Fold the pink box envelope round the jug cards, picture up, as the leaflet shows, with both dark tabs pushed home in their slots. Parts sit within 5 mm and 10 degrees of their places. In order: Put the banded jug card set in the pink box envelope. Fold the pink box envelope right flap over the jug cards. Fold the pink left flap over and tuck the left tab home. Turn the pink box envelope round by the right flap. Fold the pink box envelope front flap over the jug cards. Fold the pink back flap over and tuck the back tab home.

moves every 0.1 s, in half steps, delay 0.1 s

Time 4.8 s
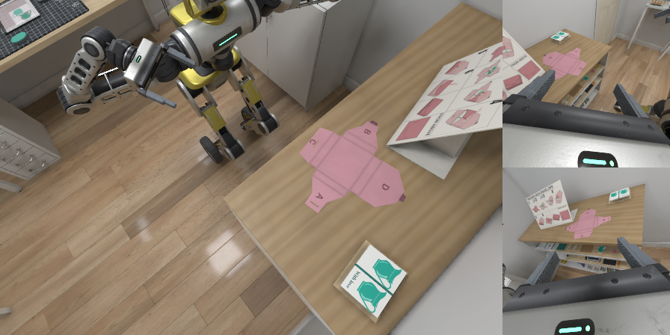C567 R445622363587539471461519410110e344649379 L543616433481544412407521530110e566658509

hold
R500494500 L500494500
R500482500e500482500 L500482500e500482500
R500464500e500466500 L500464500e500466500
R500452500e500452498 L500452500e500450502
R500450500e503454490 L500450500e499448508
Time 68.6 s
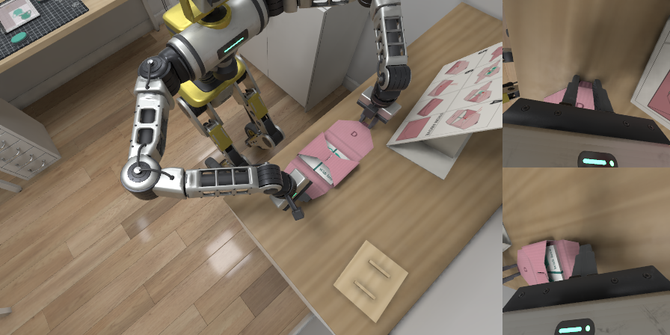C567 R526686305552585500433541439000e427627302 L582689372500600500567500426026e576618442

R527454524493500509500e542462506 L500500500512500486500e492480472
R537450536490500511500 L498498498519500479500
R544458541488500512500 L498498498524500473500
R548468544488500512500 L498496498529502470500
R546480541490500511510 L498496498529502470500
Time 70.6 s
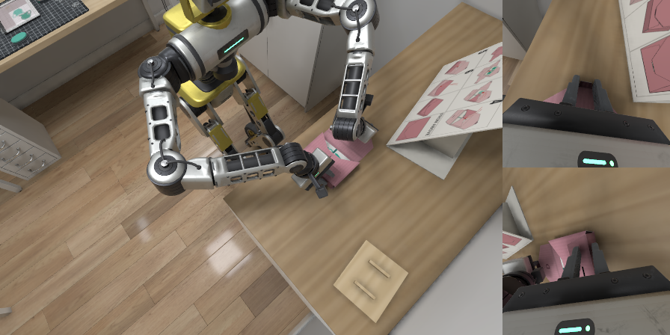C567 R543682319556583505435547441022e442626304 L581687371555567550567500426026e559615406

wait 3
R500502500503500496500 L500500498500500500512
R500504500507498493500 L500498500500504500500
L502492502499516506500
R498504500502500498500 L507484505500530512500
L509482507502546516500
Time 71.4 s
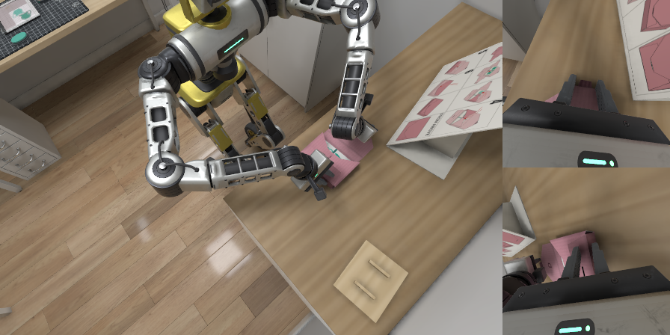C567 R543682319559580508437552442022e440627304 L581686371556568547563501423038e560614408

L509482507501556520496
L511484508501560522500
R500502500 L513486508501560522497
L513488508501560522500
L513488510499562520496e532500594
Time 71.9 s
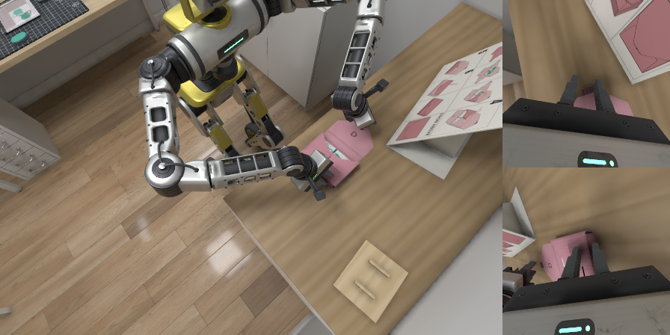C567 R543682319559580508437552442022e440628304 L584681373559578519518510402031e567605425

L517492511499562520500
L517500511501560522496
L515508508501560522500
L511514506501562520500
L508518503501562520500
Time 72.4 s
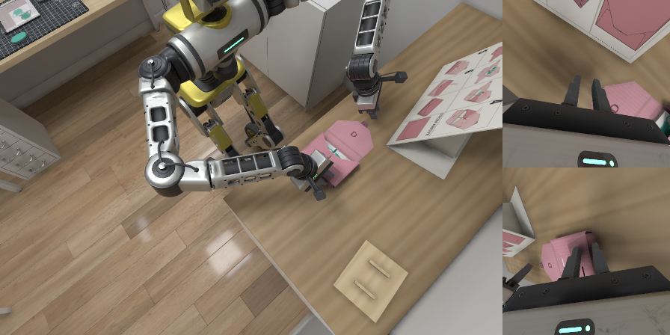C567 R543682319559580508437552442022e440627304 L588680376545589489462507408023e574606449

L502520498501558520500
L498518498502540514500
L496514497501522506497
L495518495
L495522495
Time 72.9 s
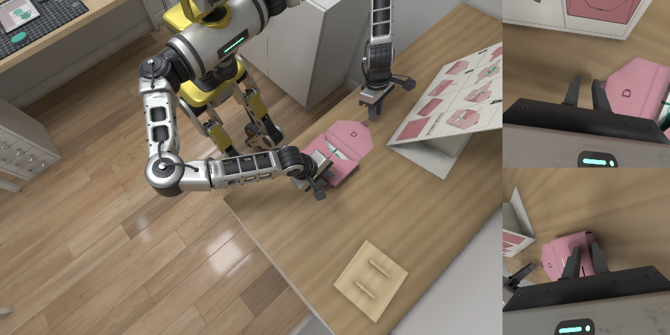C567 R543682319559580508437552442022e440627304 L588685376524594475427500432020e576612458

L493516493
L491506491
L491500493500500502500e499494492
L493496493e498488490
L493492493e499494494
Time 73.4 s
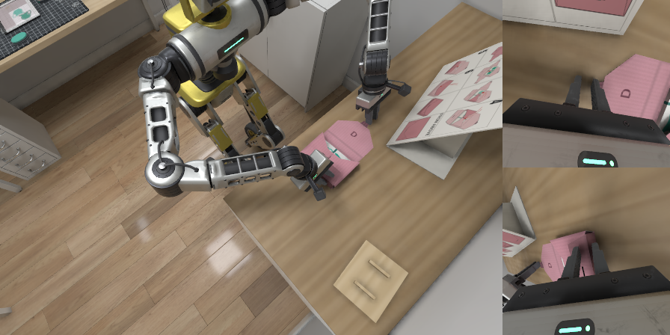C567 R543682319559580508437552442022e440627304 L586688374523594475427500432020e576612456

L491490491e499496494
L491494491
L489496490
L488502488
L488506488
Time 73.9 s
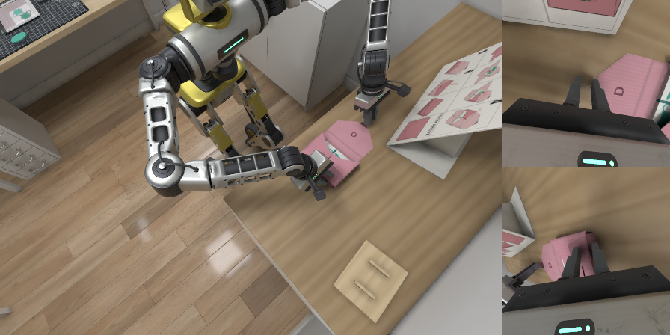C567 R543682319559580508437552442022e440627304 L584686372523594475427500432019e575611454

L488508488
L489506490
L491504491
L489502490
L488500488
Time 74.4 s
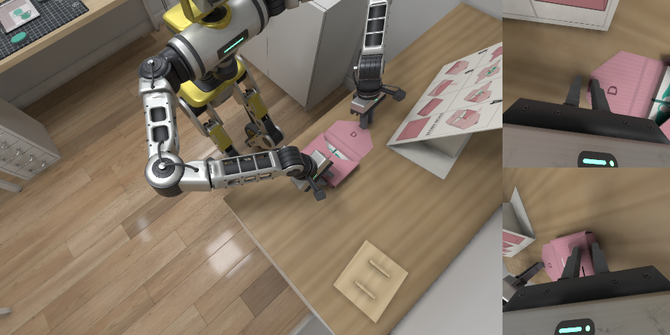C567 R543682319559580508437552442022e440627304 L581687369523594475426500432020e575611451

L487498490
L496500497
L506500503500500500493
L509500505
L505502505500500500495
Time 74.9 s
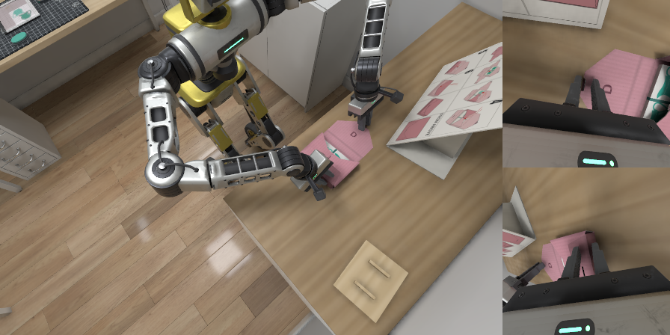C567 R543682319559580508437552442022e440627304 L580687368523594475426500432013e575611449

hold
L502502500500500500497
L502500500
L500500500
hold
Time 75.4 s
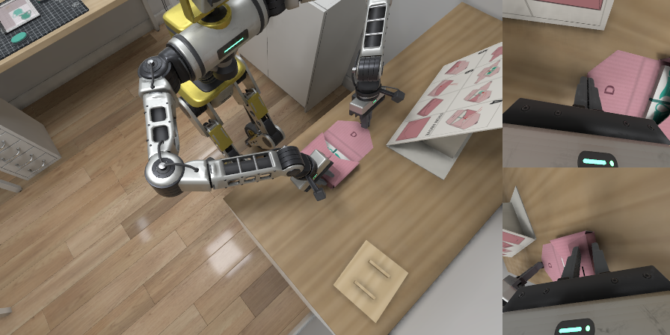C567 R543682319559580508437552442022e440627304 L581687368523594475426500432001e575611450

hold
L498482498503500496500
L495460495507500493500
L490438488512500486500
L481426481519500479500e477444450
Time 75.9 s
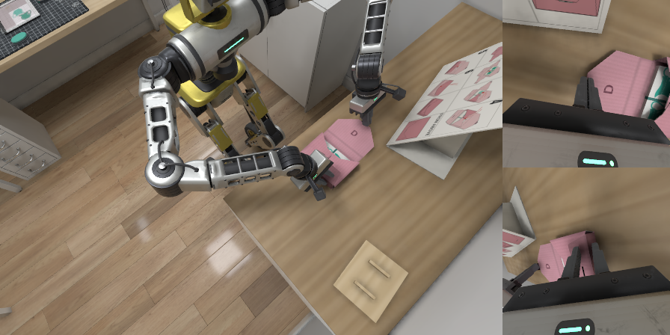C567 R543682319559580508437552442022e440627304 L580682368527594478427505432001e575609449

L468420469524500473500e463434422
L460422460529500470500
L451432450531500468500
L452450454531500466500
L489496490534502465500
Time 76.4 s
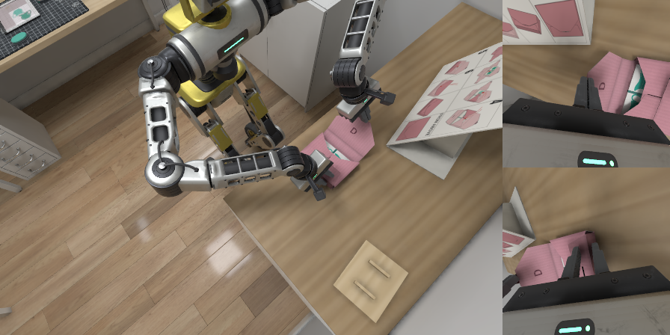C567 R543682319559581507437552442022e440627304 L571663359551586500433540438001e564594428

L534540531533500467500
L544556541521500479500
L530548529
L518534517495500505500
L512524512488500512523
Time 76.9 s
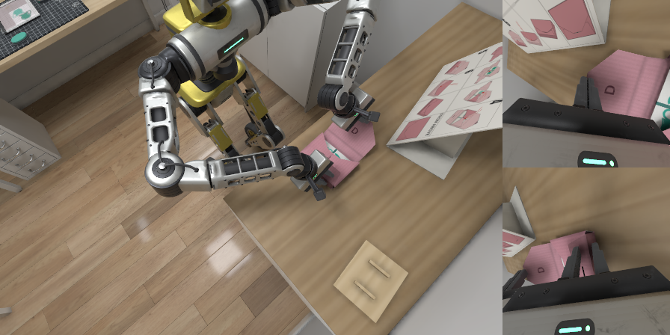C567 R543682319559580508437552442022e440627304 L576671364567573515443563447001e559596416

L507516507488500512500
L502506502490500511500
L493482493
L490460486495500505500e493476509
L516460500483500518500
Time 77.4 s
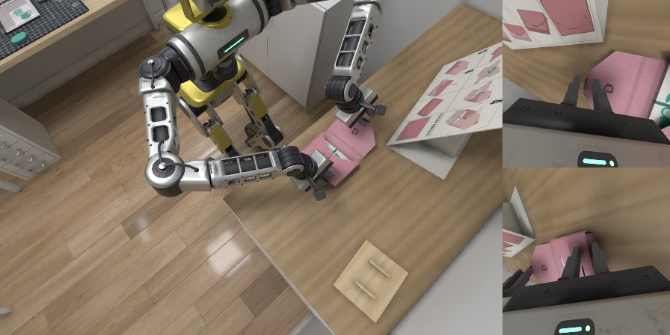C567 R543682320559580508437552442022e440627304 L577671365560580508438553443024e563597422

L551472522469500534504
L566496530464500539500
L559518523464500537500
L535550511469500534500
L514570504471500530500
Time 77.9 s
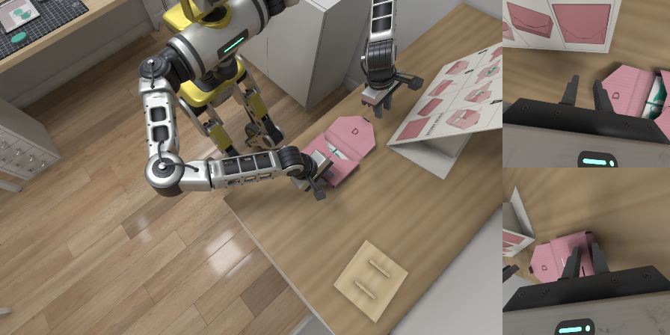C567 R543682320559580508437552442022e440627304 L589669369534593485427515433028e572600445

L496568497478500523500
L491546493488500512510
L486498488505500497500e495486477
L481452481519500481509
L472426473527500470500
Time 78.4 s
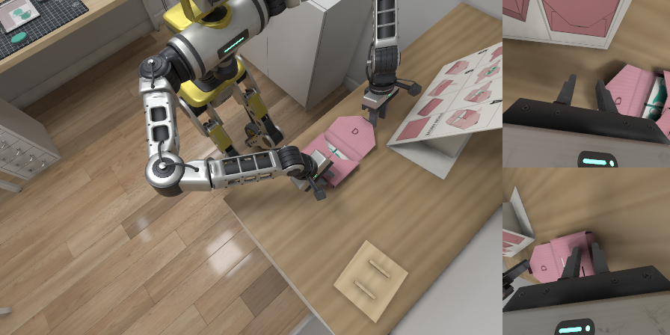C567 R543682319559581507437551442022e440627304 L588679368524594476427502432046e575609451

L466428469531500466509
L461436464531500468500
L456446459529500472508
L454462457522500477500
L454478457515500484508
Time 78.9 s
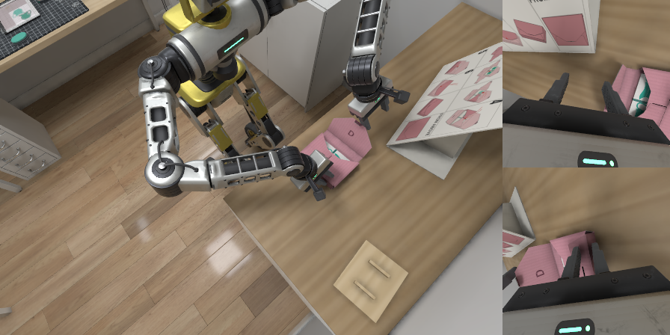C567 R543682319559580507437552442022e440627304 L578662359549587499432538438063e565595430

L456502457503500496500
L458522459490500511504
L468538469476500525500e515520506
L479548479467498533504
L486554488461500543500
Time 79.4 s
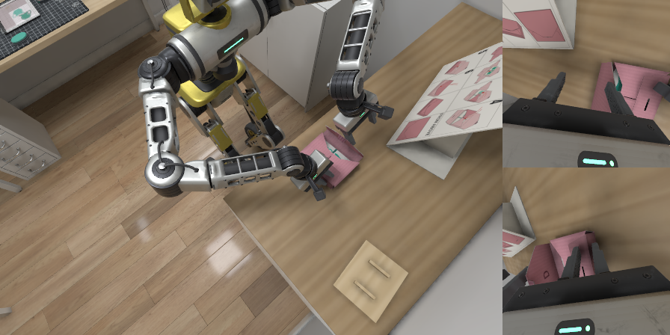C567 R543682319559580508437552442022e440627304 L567666349542590493429528435078e561596419

L488556488456500548508
L481554481450500553500
L470546473448500553511
L472534473464500539500
L479524481481500521500
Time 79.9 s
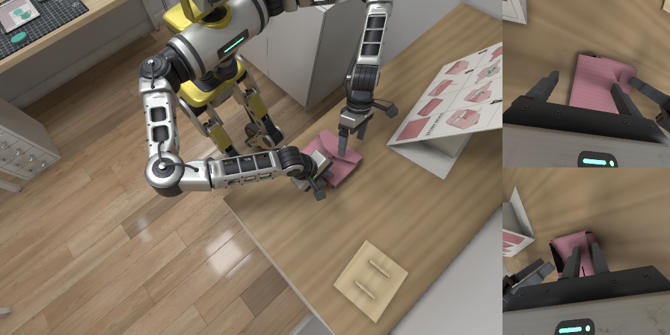C567 R543682319559580508437552442022e440627304 L562679344501589454431468436097e574612437

L486514484488500510500
L489508490491500509486
L491506493491502509500
L495504495492502511473
L500504502495500507500
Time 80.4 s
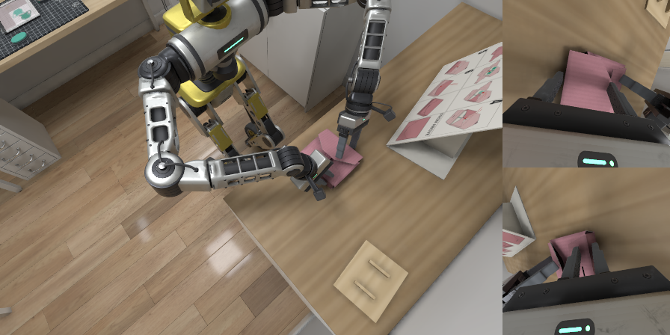C567 R543682319559580507437552442022e440627304 L559681341491583444435453441071e576619441

L502498500498500502488
L504498503503500496500
L504498503505500497488e497488491
Le498488498
L500500500500500500497
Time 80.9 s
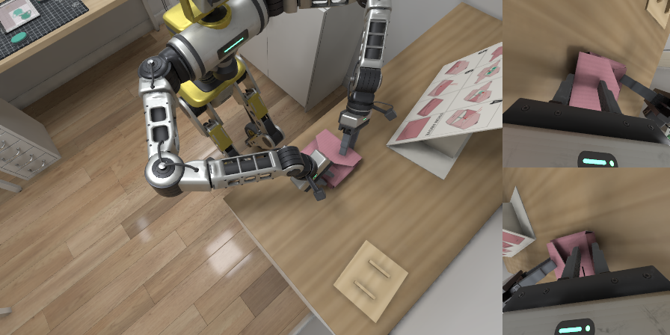C567 R543682319559580508437552442022e440627304 L559681342490583444436452440045e576619442

L498500498
L498498498500500498500
hold
hold
hold
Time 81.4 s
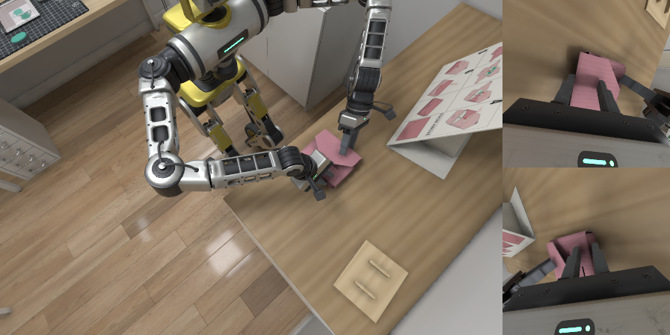C567 R543682319559580508437552442022e440627304 L559681342491583444435452440042e576618441

R498500500512500488500 L498502498502500498500
R496498497522498477500 L497500495505500497500
R497498495524500475500 L493500493507500491500
R499498496519500481500 L493500493512500488500
R500498498510500489500 L493500495514500486500
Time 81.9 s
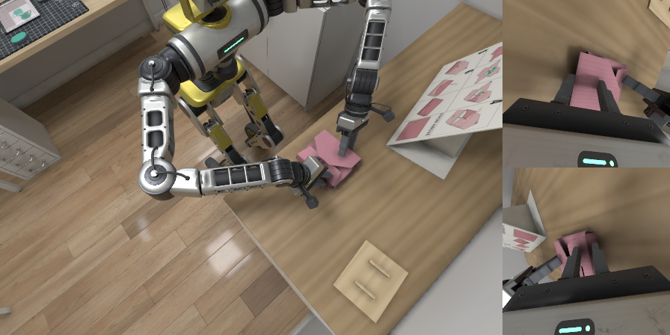C567 R542682319570570518446567450022e433633303 L558681341494585448433458438043e575617439

L495500495512500488500
R502500502498500502500 L495502495507500491500
R502500502495500505500 L495500495505500495500
R502500502495500507500 L495500495
R502500502495500505500 L495500495500500500497
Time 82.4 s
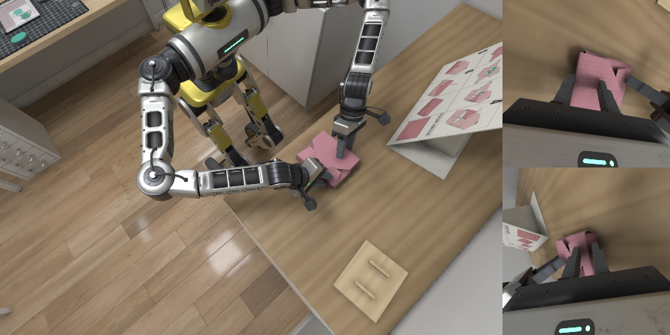C567 R542682319570569518446567450022e432634303 L557681340502589455430469435043e573613432

L495500495500500500500
R502500502
hold
hold
hold
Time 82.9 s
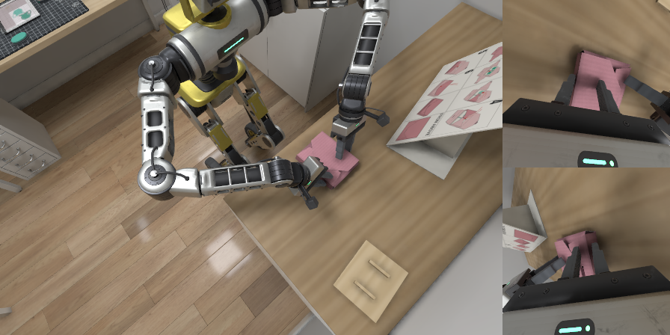C567 R542682319569571517445566449022e433633303 L557681339502590456430470435041e572613431

hold
hold
L498502498505500497500
L497502495507500491500
R502500502 L497502495510500489500
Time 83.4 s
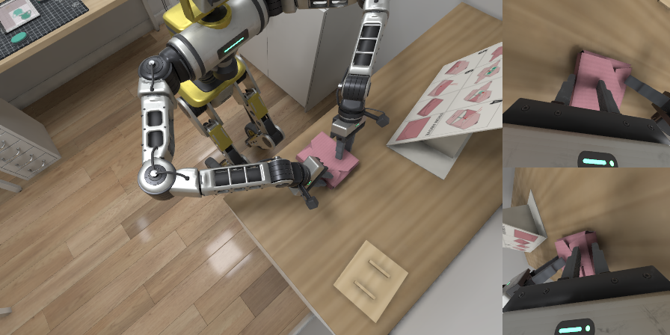C567 R542682319569571517445566449022e433633303 L556681339504591458430472434041e572612430

L498502498510500489500
L498504498509500491500
L498504498507500491500
L498506498505500495500
hold
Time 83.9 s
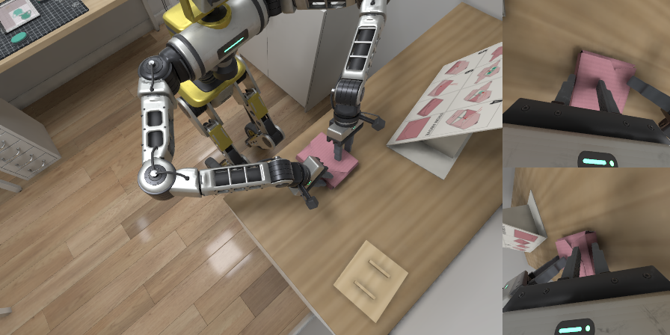C567 R542682319569571516445566449022e433633303 L556681339513593465428484432041e569610425

L500504500493500509500
R500500500 L502502502485500516500
R498494500 L505498505488500512500
R494482497500500500503 L505486507495500505503
R484446496 L502450514
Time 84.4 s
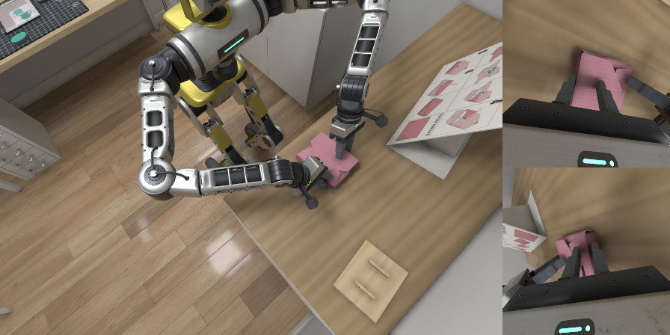C567 R542681319569571517445566449023e433633303 L557680340506591458430474434040e571612429

R472414498500500500523 L502414529500500500513e500456540
R449406500 L502406551
R431420502500500500512 L502420569500500500506
R429444501 L502444569
R443464502 L501464559
